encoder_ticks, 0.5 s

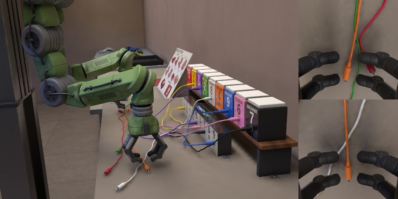R joints 31 -7 9 102 131 133 93, 360 -365 23, -1 0 -100, 99 13 -1, 23, tips 19 -19 131, 18 20 130, -18 20 131, -18 -20 131. L joints 15 -20 15 109 133 130 117, 339 263 22, 0 0 -100, -100 2 0, 24, tips 19 20 130, 18 -20 130, -18 -20 131, -18 20 131. Torso joints 800. Base. Camera 288 -1287 447, 10 97 -24, 99 -12 -5
2399,1973,2149,3212,3539,3558,3106,23,19,-19,131,18,20,130,-18,20,131,-18,-20,131,2213,1815,2221,3284,3561,3531,3382,24,19,20,130,18,-20,130,-18,-20,131,-18,20,131,800,0,0,2048

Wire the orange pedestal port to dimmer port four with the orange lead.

2398,1980,2123,3194,3584,3490,3151,9,19,-14,131,18,11,130,-18,10,130,-18,-10,131,2213,1826,2191,3266,3603,3466,3431,8,19,13,130,18,-11,130,-18,-10,131,-18,10,131,800,0,0,2048
